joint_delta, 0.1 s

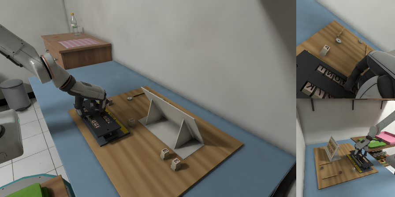R joints 29 -6 140 52 24 -85, 481 -137 53, 2 1 -100, 100 -1 2, 10, tips 24 45 155, 25 87 157, 9 64 89, -15 61 80, -31 60 72. Torso joints 424. Base. Camera 295 -808 511, 51 71 -49, 82 -58 0

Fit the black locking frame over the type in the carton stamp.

R500504503519494482490t501510496i502490496m500500500r500500500l501500500
